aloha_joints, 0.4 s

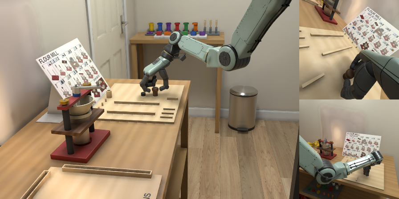R joints 5 25 73 35 -85 -69, 664 72 28, 0 0 -100, 42 91 0, 25, tips 23 26 129, 23 87 130, 8 52 90, -13 48 80. Torso joints 741. Base. Camera -524 1048 582, 73 -58 -36, -63 -77 -3
[0.088, 0.443, 1.275, 0.606, -1.485, -1.209, 0.21, 0.023, 0.026, 0.129, 0.023, 0.087, 0.130, 0.008, 0.052, 0.090, -0.013, 0.048, 0.080, 0.741, 0.000, 0.000, 0.000]

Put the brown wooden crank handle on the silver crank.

[0.088, 0.441, 1.279, 0.606, -1.485, -1.209, 0.16, 0.022, 0.031, 0.129, 0.023, 0.082, 0.130, 0.008, 0.052, 0.090, -0.013, 0.049, 0.079, 0.741, 0.000, 0.000, 0.000]
